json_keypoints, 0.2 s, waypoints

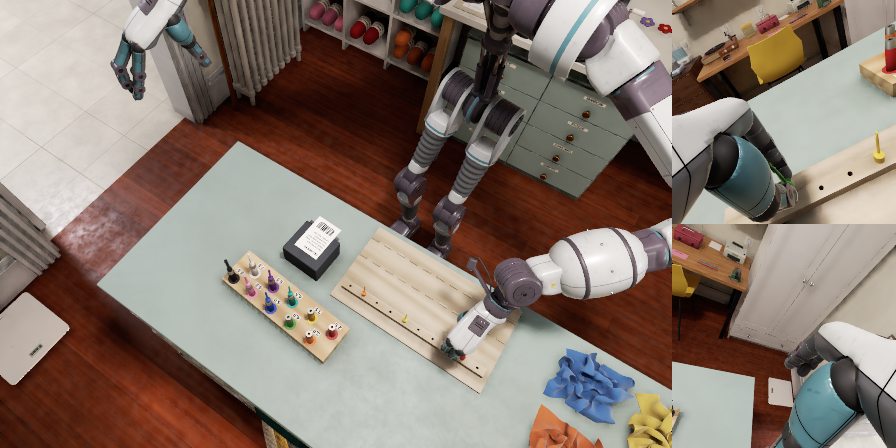R 749 -291 586, -1 0 -100, 98 -20 -1, 119, tips 21 -13 152, 30 130 154, 6 130 155. L 598 408 73, 8 -11 -99, -98 -17 -6, 0, tips 21 -44 153, 24 -70 155, 8 -54 84. Base. Camera 1027 415 1242, -35 -33 -87, -70 72 1
{"right": {"points": [750.0, -291.5, 706.0, 681.2, -277.3, 586.4, 817.4, -305.2, 585.6], "thumb": [21.4, -13.5, 151.9], "index": [29.9, 129.6, 153.6], "middle": [5.8, 130.3, 154.5]}, "left": {"points": [588.2, 421.5, 191.7, 588.3, 406.4, 72.3, 608.0, 409.8, 73.5], "thumb": [21.3, -43.7, 153.1], "index": [24.2, -70.4, 155.1], "middle": [8.4, -54.3, 84.0]}, "base": [0.0, 0.0, 0.000]}

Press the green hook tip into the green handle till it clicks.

{"right": {"points": [751.5, -291.6, 705.6, 682.8, -277.3, 586.0, 818.9, -305.3, 585.2], "thumb": [21.3, -13.4, 152.0], "middle": [5.7, 130.2, 154.5]}, "left": {"points": [616.2, 378.8, 211.7, 616.0, 363.6, 92.3, 636.0, 367.1, 93.5], "thumb": [23.6, -63.2, 146.4], "index": [27.6, -50.5, 147.5], "middle": [8.4, -54.3, 80.0]}, "base": [0.1, 0.0, 0.000]}
